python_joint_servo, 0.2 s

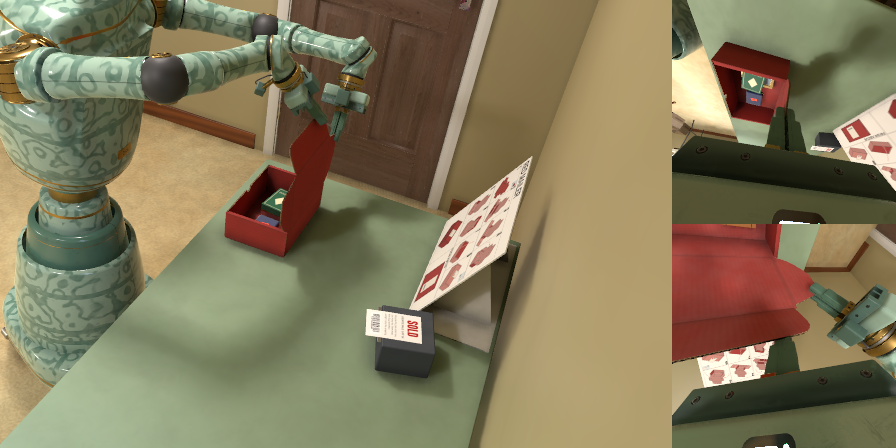R joints 115 4 -99 80 91 -66 87, 612 104 1046, 56 35 -75, -33 93 18, 0. L joints 86 33 -64 60 132 -106 -33, 629 204 952, -1 -50 -87, 100 -1 0, 2. Torso joints 272. Base. Camera 964 -1319 1830, -15 79 -59, 94 29 15
right.servo_j([2.001, 0.077, -1.736, 1.400, 1.596, -1.146, 1.521])
right.gripper.move(0.000)
left.servo_j([1.505, 0.578, -1.114, 1.039, 2.303, -1.857, -0.577])
left.gripper.move(0.002)
torso.move(0.272)
base.move(0.000, 0.000, 0.000)

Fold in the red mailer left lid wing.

right.servo_j([1.995, 0.096, -1.756, 1.506, 1.576, -1.157, 1.550])
left.servo_j([1.510, 0.574, -1.117, 1.026, 2.308, -1.863, -0.565])
left.gripper.move(0.000)
base.move(0.000, 0.000, -0.001)
